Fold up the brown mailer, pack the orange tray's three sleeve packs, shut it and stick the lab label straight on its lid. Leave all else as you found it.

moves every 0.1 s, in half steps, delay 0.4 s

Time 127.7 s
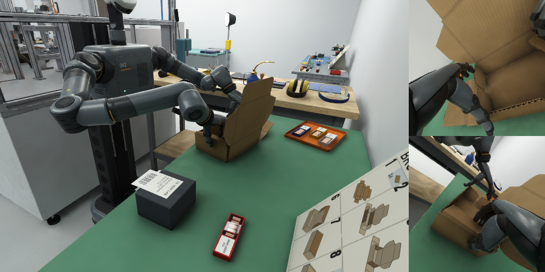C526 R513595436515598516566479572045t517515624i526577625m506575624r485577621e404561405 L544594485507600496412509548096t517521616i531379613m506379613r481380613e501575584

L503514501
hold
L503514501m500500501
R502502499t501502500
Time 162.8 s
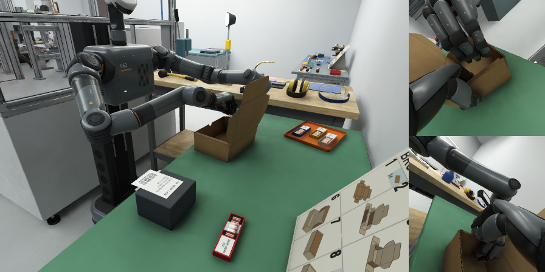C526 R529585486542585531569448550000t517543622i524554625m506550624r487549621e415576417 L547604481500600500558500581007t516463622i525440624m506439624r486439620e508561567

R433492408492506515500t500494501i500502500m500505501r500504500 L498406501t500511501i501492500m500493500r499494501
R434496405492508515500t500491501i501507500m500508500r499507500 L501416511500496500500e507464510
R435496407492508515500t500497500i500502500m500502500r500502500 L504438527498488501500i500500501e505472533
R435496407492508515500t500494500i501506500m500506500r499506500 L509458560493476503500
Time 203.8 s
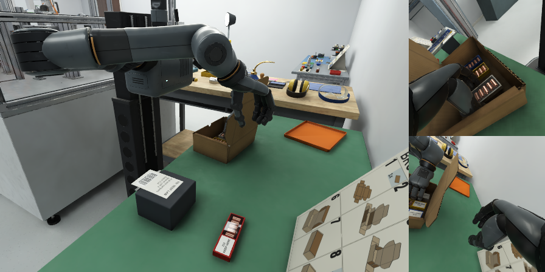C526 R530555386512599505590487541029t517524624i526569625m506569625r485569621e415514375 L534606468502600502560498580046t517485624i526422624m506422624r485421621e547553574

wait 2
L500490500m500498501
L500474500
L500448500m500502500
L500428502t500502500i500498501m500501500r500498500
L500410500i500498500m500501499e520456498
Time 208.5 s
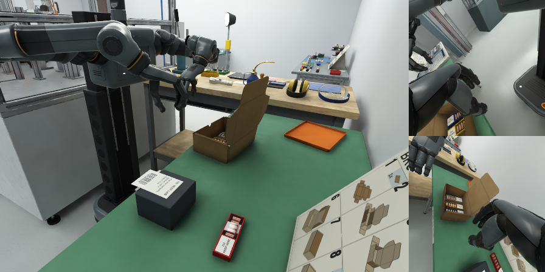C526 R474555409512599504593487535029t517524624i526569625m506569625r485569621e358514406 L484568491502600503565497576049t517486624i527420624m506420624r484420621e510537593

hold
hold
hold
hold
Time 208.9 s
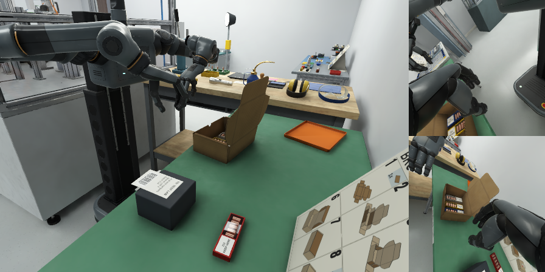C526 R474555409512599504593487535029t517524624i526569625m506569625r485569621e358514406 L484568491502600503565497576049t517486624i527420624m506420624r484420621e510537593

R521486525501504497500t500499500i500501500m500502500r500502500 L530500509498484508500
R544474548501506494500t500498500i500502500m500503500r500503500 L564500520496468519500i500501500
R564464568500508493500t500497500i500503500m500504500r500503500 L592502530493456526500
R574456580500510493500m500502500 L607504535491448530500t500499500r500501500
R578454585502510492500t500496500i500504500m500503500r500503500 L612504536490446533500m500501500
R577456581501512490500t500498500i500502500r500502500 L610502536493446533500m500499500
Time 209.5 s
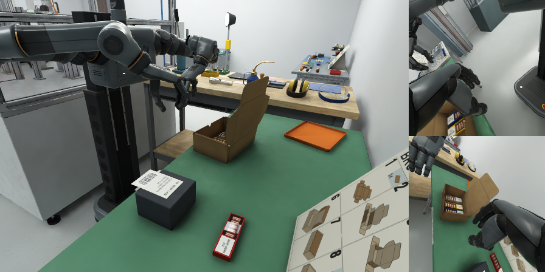C526 R476554411513599504593486533029t517524624i526569625m506569625r485570621e359515405 L486568491499600502561499579049t517486624i527420624m506420624r484420621e509537595

R577456576501514490500t500495500i500504500m500504500r500504500 L609502534493444533500m500501500
R578456571501516490500t500498500i500502500m500502500r500502500 L606504533492444532500m500499500r500501500
R581460554501524490500t500496500i500504500m500503500r500504500 L606504526492446532500i500501500m500502500
R583466532501536490500 L603502514492446532500e498502501
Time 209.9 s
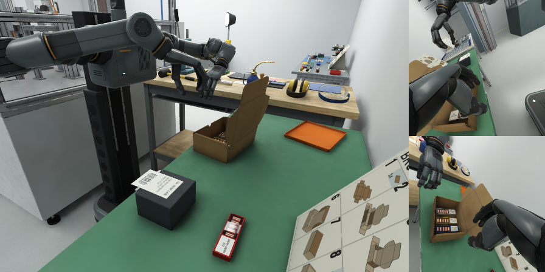C526 R492545427518598503595482527036t517521624i526573625m506573625r485573621e375522401 L508568499478597491527515595049t517486624i526421624m506420624r484420621e502534609

R585472506501548490500r500502500 L598500493492446532500e508502490
R587478483501558490500 L596498475492444532500
R590482469502564492500 L592498458492444532500
R590484465502566492500 L589496446492444532500
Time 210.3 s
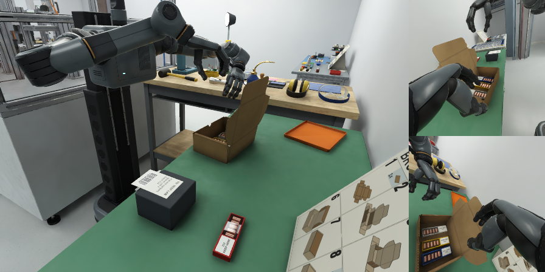C526 R510535442525597500596475513043t517517624i526577625m506577625r485577621e398526402 L531568505461588472481522596048t517485624i526421624m506420624r485421621e497534615

R579486467500560493500 L586494441492446532500
R561488472500548493500 L583494441494446530500
R531494482499526496500 L569494448495452525500
R508500490499510498500 L552492456493462519500
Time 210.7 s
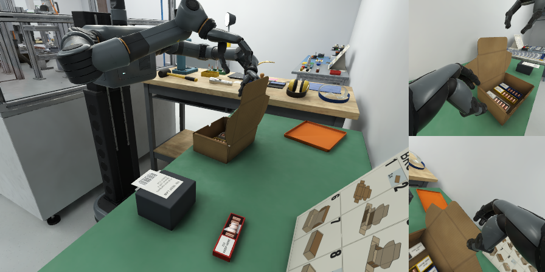C526 R529530440528595490591470473047t517515624i526578625m506578625r485579621e420524409 L553567500457575449439517577047t517485624i526422625m506422624r485421621e500536611

L527494472497478509500e513494480
Re498494497
hold
hold
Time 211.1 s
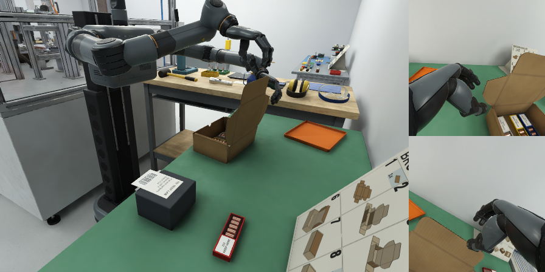C526 R543527435527594480576466444047t517515624i526578625m506578625r485579621e434521418 L571566488465562430412502547047t517485624i526422625m506422624r485421621e507536601

hold
R499500498
R498500497
R499500496 L497500499
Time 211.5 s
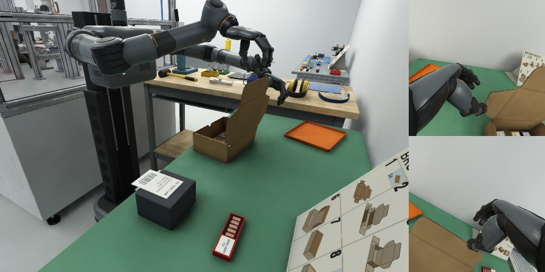C526 R542527434527594479575466443047t517515624i526578625m506578625r485579621e434520418 L575565484469559426407499538047t517485624i526422625m506422624r485421621e508536598

hold
R500500500
hold
hold
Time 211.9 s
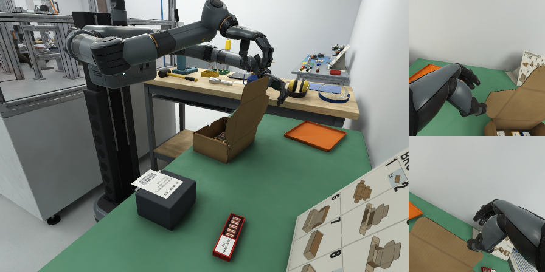C526 R542527434527594479575466443047t517515624i526578625m506578625r485579621e434521418 L575565484469559426407499538047t517485624i526422625m506422624r485421621e508536598

R498524504t500503500i500499500m500499500r500497500
R497548507t501510499i500495499m500497499r500495500
R496558505t500505500i500495500m500495500
R495554503t500508499i500495500m500497500r500495500
R495552503t500499500i500499500r500498500
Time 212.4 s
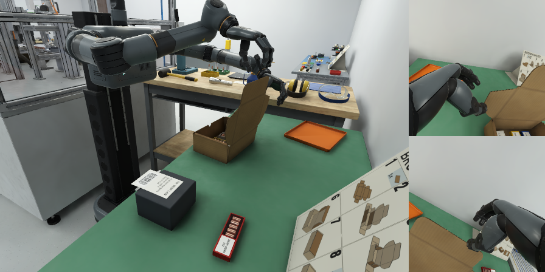C526 R542528434528594479575466443047t517515624i526578625m506578625r485579621e434521418 L575565484469559426407499538047t517485624i526422625m506422624r485421621e508536598

R495544503t500502500i500495500m500495500r500495500
R498524504t500502501r500495500
R500508500m500495500
Rt500503500i500496500m500495500r500495500e499494498
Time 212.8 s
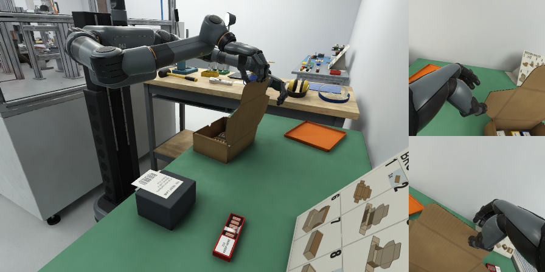C526 R541540435527594479575466443034t517524623i526573625m506574625r485573621e432527417 L575565484469559426407499538047t517485624i526422625m506422624r485421621e508536598

Rt500504500i500496500m500495500r500495500
Rt500504500i500495500m500495500r500495500
Rt500504500i500495500m500495500r500495500
Rt500504500i500495500m500495500r500495500
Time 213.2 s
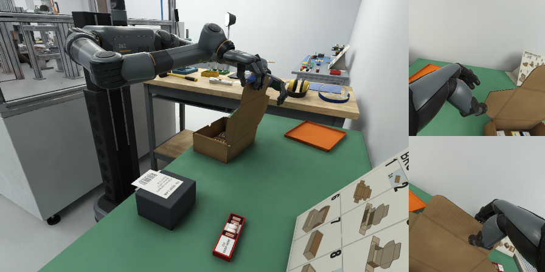C526 R541545436527594479575466443027t517525624i525569625m506569625r486568621e431530417 L575565484469559426407499538047t517485624i526422625m506422624r485421621e508536598

Rt500504500i500495500m500495500r500495500
Rt500505500i500495500m500495500r500495500
Rt500505500i500495500m500495500r500495500
Rt500505500i500495500m500494500r500495500
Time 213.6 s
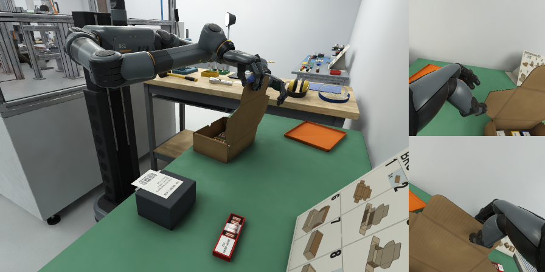C526 R541545436527594479575466443017t517530624i525563625m506562625r486561621e431529417 L575565484469559426407499538047t517485624i526422625m506422624r485421621e508536598

Rt500505500i499495500m500494500r500498500
Rt500506498i500497499m500498499r500498499
Rt502520492i499490496m500496497r500496498
Rt504532484i499484492m500492495r500495498
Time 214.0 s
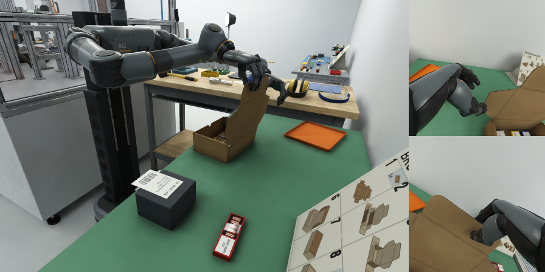C526 R541545436527594479575466443005t517535624i524557625m506556625r487556621e431529417 L575565484469559426407499538047t517485624i526422625m506422624r485421621e508536598

Rt505535482i499482491m500491495r500494498
Ri498481490m500489494
hold
Rr501494497
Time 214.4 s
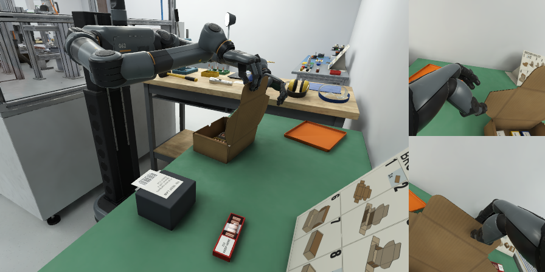C526 R541545436527594479575466444000t517538623i524553624m506553624r487555621e431529417 L575565484469559426407499538047t517485624i526422625m506422624r485421621e508536598

R495498503497500495500i499482491
R473502520482500476500
R446508538466502455500
R434516546455502439500e454546480
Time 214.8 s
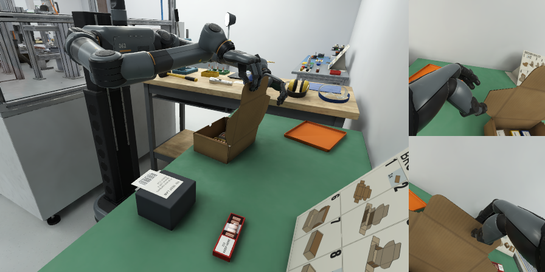C526 R541545436527594479575466444000t517539623i524553624m506553624r487554621e431529417 L575565484469559426407499538047t517485624i526422625m506422624r485421621e508536598

R438526543450500432500e466546491
R444536542453500435500e481544503
R452542539457500442500e493542512
R465536528466500453500e503532515
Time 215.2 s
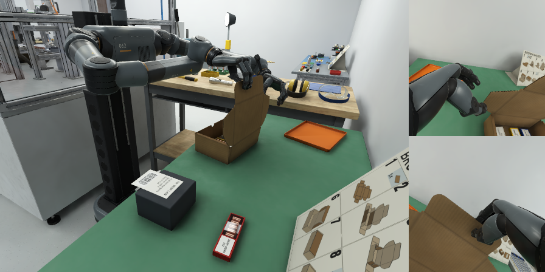C526 R534545440548580463564440452000t517539623i524553624m506553624r487553621e426534414 L575565484469559426407499538047t517485624i526422625m506422624r485421621e508536598

R481530515475500466500
R498522501486500478500
R513518487492498488500
R528518477497500495500
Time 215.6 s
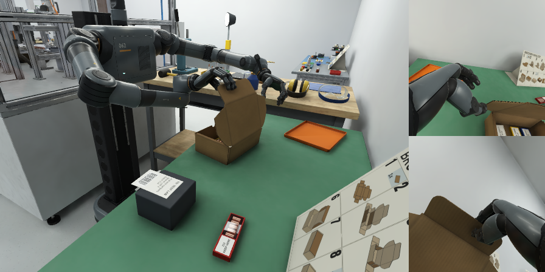C526 R524550449574535443528406479000t516539623i524553624m506553624r487554620e421543414 L575565484469559426407499538047t517485624i526422625m506422624r485421621e508536598

R536522471499500498500
R540528469499500498500
R538532470497500495500
R527538482497500495500e514508514
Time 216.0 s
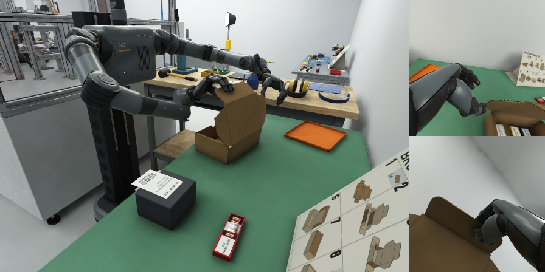C526 R524552449579517441514401490000t516540622i524554624m506553624r487554621e423546416 L575565485469559426407499538047t517485624i526422625m506422624r485421621e508536598

R513538494498500497500
R506510498505498504500t507532483r500496499
R506486498512498514500
R501472502515500519500
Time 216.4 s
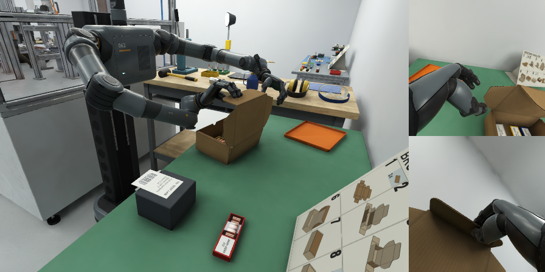C526 R531556443579512440510401493000t516540623i524553624m506553624r487553620e425547418 L575565484469559426407499538047t517485624i526422625m506422624r485421621e508536598

R494468506517500522500
R496468505519498526500
R501470502520498527500t505525489i499486494m500492497r500497499e492476484
R502480499515500519500t502509497i500495498m500497499r500499500
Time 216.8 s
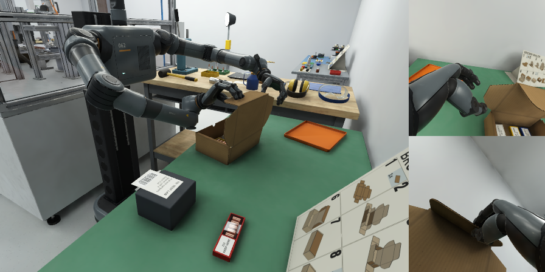C526 R531555443578518440514402489000t516539623i524552624m506553623r487553620e425547418 L575565484469559426407499538047t517485624i526422625m506422624r485421621e508536598

R501488502509500511500t500499500i500500499m500500499r500501500
R497484502508500512500t500499500i500501500m500501500
R488472508509500513500t500499500i500501500m500502500r500502500
R478458517512500514500t500499500i500502500m500503500r500503500
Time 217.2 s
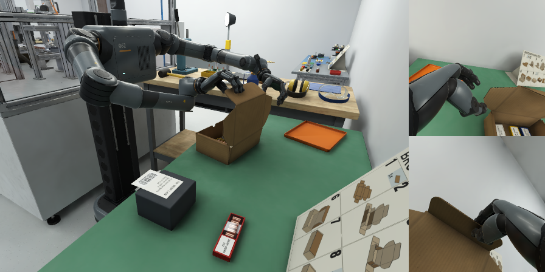C526 R531550443573540445532408476000t517539623i524553624m506553624r487553621e422542415 L575565484469559426407499538047t517485624i526422625m506422624r485421621e508536598

R468450524513500516500t500496500i501506500m500506500r499507500e500478493
R466450525512500518500t500489499i501512500m500512500r499508500
R469460523511500517500t500485500i502516501m500514500r499512500
R481476515507500510500t500486500i501515500m500515500r499515500
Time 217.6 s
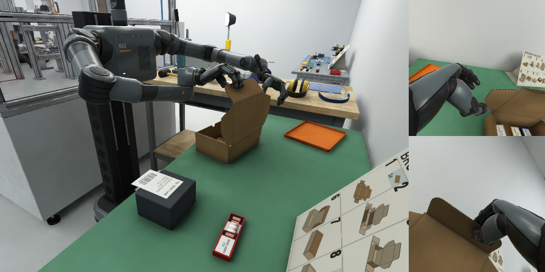C526 R529546444569551448541414469003t516536623i524555624m506555624r487555621e422540413 L575565484469559426407499538047t517485624i526422625m506422624r485421621e508536598

Ri501509500r499511500
Rr499507500
hold
hold
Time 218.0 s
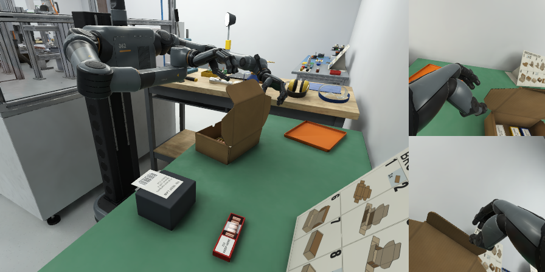C526 R522537450562563454551423462028t516524623i526569625m506568624r486566621e422536412 L575565484469559426407499538047t517485624i526422624m506422624r485421621e508536598

hold
hold
R499500503
hold
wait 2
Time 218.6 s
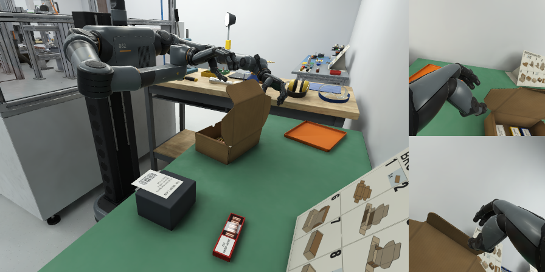C526 R522536450561564454551423462041t516518623i526575624m506576624r485576621e422536412 L575565484469559426407499538047t517485624i526422625m506422624r485421621e508536598

R488498493517498508500
R476496485536494515500
R466494477548492519500e450502475
R459494470555492521500t501499500i500501500r500501500
R455500460555490521500
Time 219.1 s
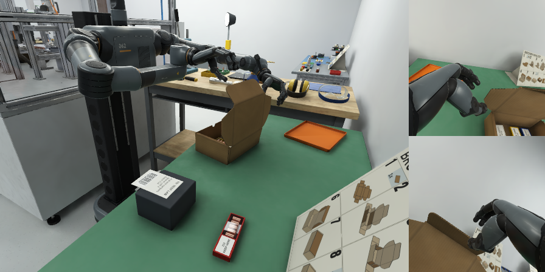C526 R522536450561564454551423462041t516518623i526575624m506576624r485576621e422536412 L575565484469559426407499538047t517485624i526422625m506422624r485421621e508536598

R452508445555488519500i500502500m500502500r500501500
R449514426555488514500t500499500r500501500
R446520411553488511500t500498500i500502500r500502500
R449526404548490507500
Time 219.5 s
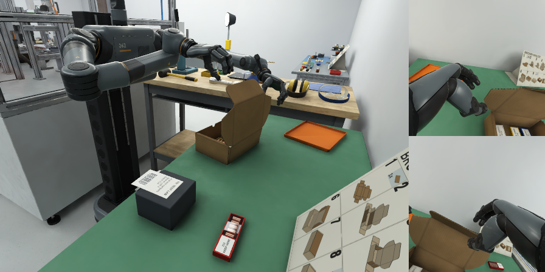C526 R515536446553583483563448442041t516518623i526575624m506576624r485576621e412537408 L575565484469559426407499538047t517485624i526422625m506422624r485421621e508536598

R457532406544496502500m500501500
R478544412540502495500 L504500499500502500500
R499558422533510488500e453532516 L509500496500504500500
R521572431527520482500 L511502495499506498500
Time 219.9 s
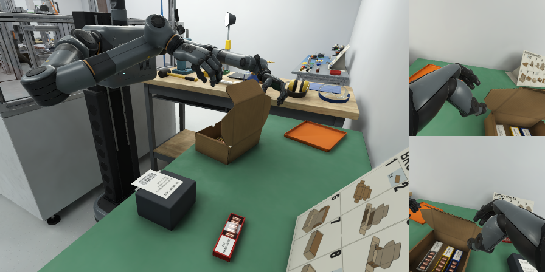C526 R504540432543587524573482434045t517517623i526577624m506577624r485577621e388540403 L575565484469559426407499538047t517485624i526422625m506422624r485421621e508536598

R537578440520526480500 L510502493499506498500
R539574453515526478500 L511500495499506498500
R534562468510522482500 L508498495497506499500
R521536484505512489500
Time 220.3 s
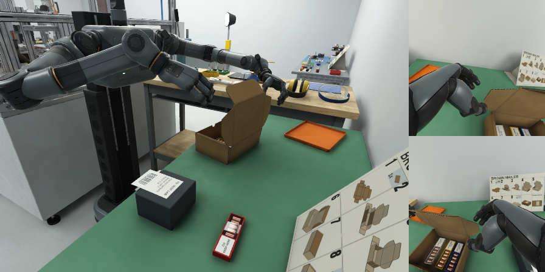C526 R498549414547574548572500430046t517516623i526578624m506578624r485578621e372544406 L576565484468559426408499539047t517485624i526422625m506422624r485421621e509536597

R508510497502504496500 L500500500500502500500
hold
hold
hold
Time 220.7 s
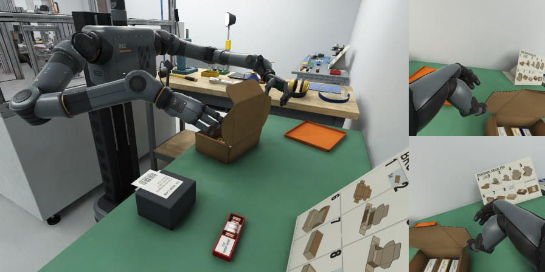C526 R506565403565560547558500419047t517515623i526578624m506578624r485578621e373559412 L578565483465558427410501544047t517485624i526422625m506422624r485421621e510538594

hold
L501500502
hold
hold
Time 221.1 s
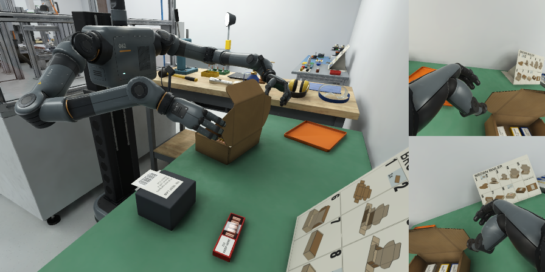C526 R507566402567558546557500418047t517515623i526578624m506578624r485578621e374561413 L578566483464558427410501545047t517485624i526422625m506422624r485421621e510539593

hold
R517506515t500501500r500498500 L484500479t500497500i500501500r500502500
R535510532t500508500i500496500m500498500r500495500 L465502458500498500500t500488499i500506500m500503500r501506500
R539506537t500502500i500499500r500498500 L462502453t500496500i500504500m500504500r500505500
R532502534t500504500i500496500m500496500r500495500 L467500462t500496500i500505500m500504500r500505500
R521500525t500503500i500496500m500496500r500495500 L479498475t500497500i500504500m500504500r500505500
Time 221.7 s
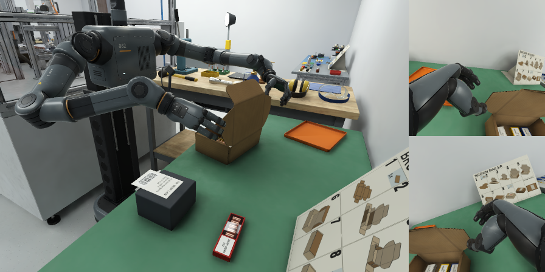C526 R507566402567559546557500418047t517515623i526578624m506578624r485578621e374561413 L578566483464558427410501544047t517485624i526422625m506422624r485421621e510539593

R510500512m500496500 L490500488i500504500m500504500r500505500
R503498505t500503500i500496500m500496500r500495500 Lt500496500i500504500m500504500r500505500
R501500502500504500500t500503500i500496500m500496500r500495500 L497500499500498500500t500497500i500504500m500504500r500506500
R499500503500518500500t500503500i500496500m500496500r500495500 L497502502501482502500t500497500i500504500m500504500r500505500
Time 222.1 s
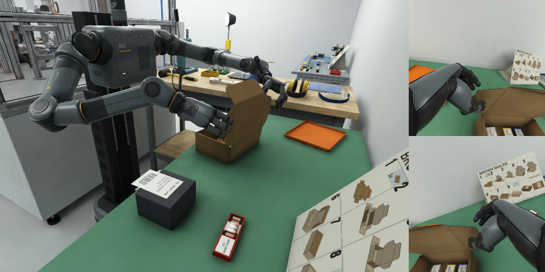C526 R515567409567559546557500418040t517519623i526576624m506576624r485575621e382565416 L571566474465558427410501544036t517479624i526427625m506426624r485427621e510539592

R497500507500532500500t500503500i500496500m500496500r500495500 L494502502501468502500t500496500i500504500m500504500r500506500
R497500509500542500500t500503500i500496500m500496500r500495500e523544542 L488500500500460500500i500504500m500504500r500506500
R498504511502550499500t500503500i500496500m500496500r500495500e533544550 L486502500499456498500t500496500i500504500m500504500r501506500
R496506512502558499500t500504500i500496500m500496500r500495500e544542555 L486504500499450498500t500496500i500505500m500504500r500500499
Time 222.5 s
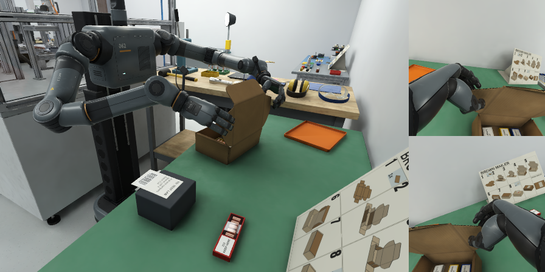C526 R516567411567559545556500417031t517523623i526570624m506571624r486568621e383567417 L569566472465558427410501543027t517474624i525432625m506430624r486434621e510539591

R493508514502562499500i500496500m500496500r500501500e553538556 L482506502498440501500t500501500i500505500m500504500
R492508520502558499500t500504500i500496500m500496500r500501500e556528552 L481506503498440501500i500505500m500504500r500499499
R491506523500548500500t500504500i500496500m500496500e549518542 L480506506499452498500i500505500m500504500
R491504523500534500500t500504500i500496500m500501500 L477506505500468500500i500505500m500504500r500501500
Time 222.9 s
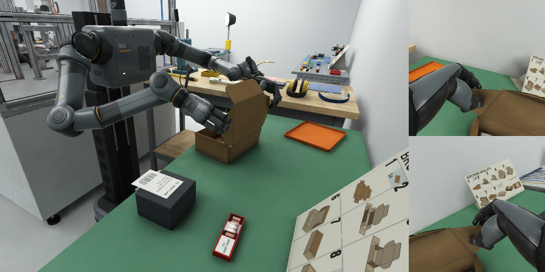C526 R516568412578559523529500404023t517527623i525565624m506566624r486562621e388576425 L568566472487559420401501516018t517470624i525437625m506435624r486440622e506547594

R492504524t500499500i500496500 L476506504498484501500i500505500m500505500
R496504519i500496500 L481504503i500505500m500505500
R498502511i500496500 L488504500m500505500
Rt500499500i500496500 L496502498501500502500t501493499i500503499m500501500r500504499
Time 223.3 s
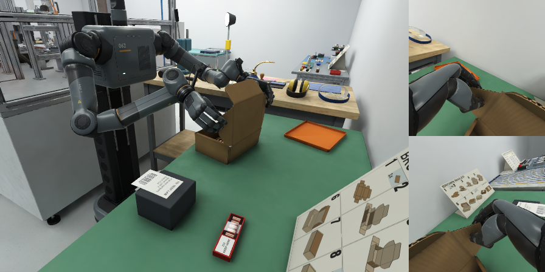C526 R514569415581558489487499401014t517531623i525560624m506563625r486563621e399582436 L565567474521558421403501475014t516472624i524443625m506440624r486435622e501562587

Rt501509498i500496498m500497499r500497499 Lt502479494i499510495m500504497r500506498
Rt502523492i499488494m500493497r500495498 Lt504468487i499516491m500508495r501508497
Rt504534485i499483491m500489496r500494498 Lt505466484i499516491m500511494r501509497
Rt505531485i499485493m500490496r501493498 L503502501i499515492m500512494r501507498
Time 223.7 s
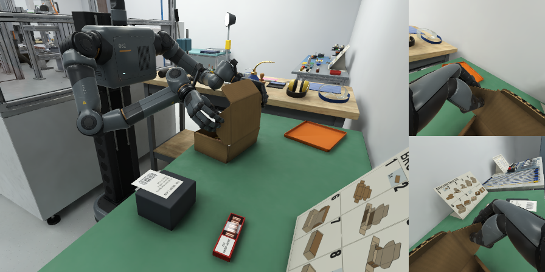C526 R512569418580558483480499402014t517530623i524556625m506565625r486565622e401583439 L562567475526557422405501468009t516472624i524448625m506445625r486434622e499565587

Rm500490496 Li499516492
Ri499485493m500490496
Rt506528486
Rt506529486i499484493m500490496r501493498 Lt506469485
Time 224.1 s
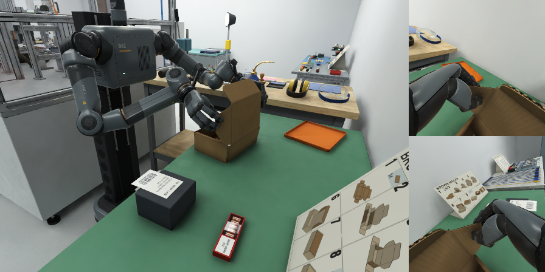C526 R512569418580558484481499402005t516536622i524552622m506562624r486563621e401583439 L561567474526558422405501469000t516466622i523453622m506446624r486436621e499565586

R500502507m500490496 L494504502
R500504522 L479504502
R500506536t506530485i499484492m500490496 L465506497
R504506546501498497500 L456506491500504500500t506470486i499518490
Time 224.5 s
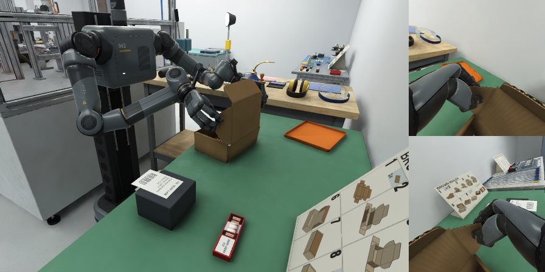C526 R512569418580558484481499402001t516538621i524551623m506561624r486562621e401583439 L562567474526558422405501469000t516465622i523453623m506447624r486438621e499565586

R509506549501494497500t506528486i498480490m500490496 L450508483500506500500e491508501
R514510553499492498500t505526487i498477489m500492497 L449512476497508499500t504472487i498521488m500508496r500502500e492510498
R519514554t504527485i498478489m500493497r500499500 L448516472t503470485i498521489m500506497e492514491
R520516549t502530484i498476489m500499500r500499500 L454518473
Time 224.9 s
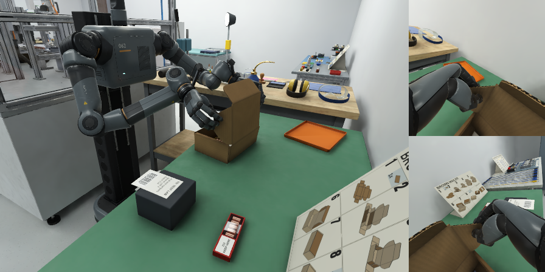C526 R512570422579559483480499402000t516541621i524552624m506559623r486560620e401584440 L558568475527558423405501468000t516464622i524452624m506447623r486441620e498566587

R521514539502492499500t502530484m500495498 L461516470t503471485r500502500
R520512527 L473516470499508503500
hold
Lr500502500
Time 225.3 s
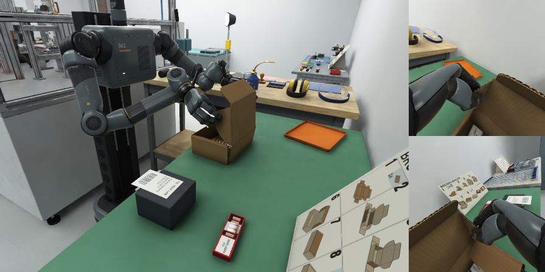C526 R512570431580557483480498402000t520540622i525559626m506555622r487556619e402585444 L550568474527557422405503469000t518463622i524448625m506449623r487444619e496568588

hold
R514506507506484501500e493496486 L483510478502512506500
R506502491507480503500t500524487i498474490m500493496 L484504487503514508500t502475488i498523490m500509496r500502500
R497498481505474504500t500512495i499487496m500497498 L489500495t501488495i499510496m500504498r500501500
